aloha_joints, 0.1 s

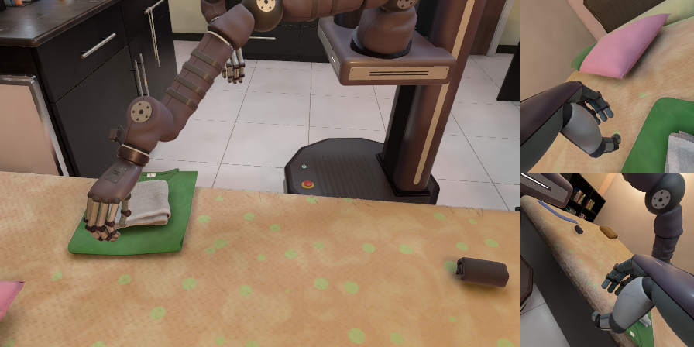R joints 13 59 39 100 3 37 -96, 480 88 220, -9 28 -96, -31 90 30, 45, tips 15 12 140, 21 72 141, 4 72 140, -12 73 136, -27 75 121. L joints 10 86 -52 50 -27 11 80, 733 621 105, 8 15 -99, -53 -83 -17, 32, tips 15 -19 139, 21 -65 140, 4 -67 140, -12 -66 136, -27 -69 121. Torso joints 409. Camera 434 1229 690, -2 -80 -59, -100 3 0
[0.182, 1.493, -0.899, 0.876, -0.476, 0.199, 1.390, 0.28, 0.015, -0.019, 0.139, 0.021, -0.065, 0.140, 0.004, -0.067, 0.140, -0.012, -0.066, 0.136, -0.027, -0.069, 0.121, 0.232, 1.035, 0.678, 1.754, 0.048, 0.644, -1.680, 0.40, 0.015, 0.012, 0.140, 0.021, 0.072, 0.141, 0.004, 0.072, 0.140, -0.012, 0.073, 0.136, -0.027, 0.075, 0.121, 0.409]

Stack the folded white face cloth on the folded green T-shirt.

[0.194, 1.432, -0.791, 0.945, -0.555, 0.057, 1.222, 0.23, 0.015, -0.022, 0.139, 0.021, -0.064, 0.140, 0.004, -0.065, 0.140, -0.012, -0.066, 0.136, -0.027, -0.069, 0.121, 0.232, 1.035, 0.678, 1.754, 0.048, 0.643, -1.680, 0.40, 0.015, 0.012, 0.140, 0.021, 0.073, 0.141, 0.004, 0.072, 0.140, -0.012, 0.073, 0.135, -0.027, 0.075, 0.121, 0.409]
